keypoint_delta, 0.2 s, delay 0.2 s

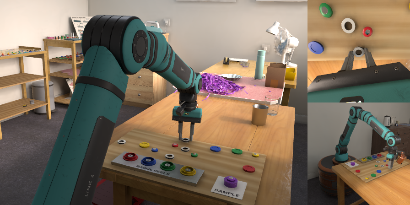R 142 477 1123, 0 100 0, -97 0 23, 32. Camera 508, 1 29 96, 100 -3 0

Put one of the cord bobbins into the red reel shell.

R461464467495500502504500500
